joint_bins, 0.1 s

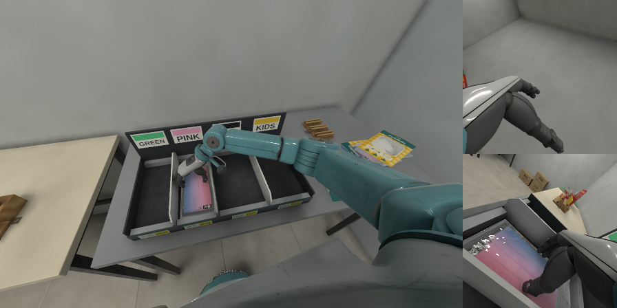R joints 63 21 -72 84 77 -58 -29, 477 1 45, 0 0 -100, 14 99 0, 66, tips 15 6 124, 21 87 125, 5 87 125. L joints 140 62 -24 134 69 -115 136, 207 297 752, 83 -50 24, -45 -86 -24, 96, tips 15 12 123, 21 -106 124, 4 -106 125. Torso joints 341. Base. Head -20 48. Camera 131 -28 555, 63 -23 -74, -34 -94 0

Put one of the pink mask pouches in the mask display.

128 128 128 128 128 128 128 183 128 128 128 128 128 128 128 128 128 128 128 128 128 128 128 128 255 128 128 128 128 128 128 128 128 128 128 128 128 128 128 128
